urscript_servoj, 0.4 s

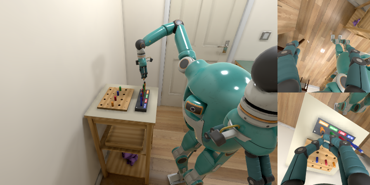R joints 50 132 -45 123 -54 72 96, 281 -440 1019, -7 9 -99, -10 99 9, 0, tips 0 -9 145, 12 6 147, -12 3 146. L joints 28 127 15 106 -47 103 -60, 318 371 1203, 0 0 -100, 0 -100 0, 126, tips 0 75 145, 12 -74 147, -12 -74 147. Torso joints 457. Base. Camera 562 499 1525, -21 -81 -55, -97 26 -1
servoj([0.8700, 2.3033, -0.7902, 2.1453, -0.9356, 1.2538, 1.6725]) # right
rq_move(255) # right
set_thumb([0.000, -0.009, 0.145]) # right
set_index([0.012, 0.006, 0.147]) # right
set_middle([-0.012, 0.003, 0.146]) # right
servoj([0.4834, 2.2105, 0.2588, 1.8502, -0.8135, 1.7948, -1.0425]) # left
rq_move(0) # left
set_thumb([0.000, 0.075, 0.145]) # left
set_index([0.012, -0.074, 0.147]) # left
set_middle([-0.012, -0.074, 0.147]) # left
set_torso([0.457])
set_base([0.000, 0.000, 0.0000])

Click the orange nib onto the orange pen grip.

servoj([0.8627, 2.3137, -0.8251, 2.1736, -0.9491, 1.2086, 1.6675]) # right
set_thumb([0.000, -0.006, 0.145]) # right
set_index([0.012, 0.002, 0.146]) # right
set_middle([-0.012, 0.002, 0.146]) # right
servoj([0.4817, 2.2114, 0.2592, 1.8497, -0.8130, 1.7940, -1.0431]) # left
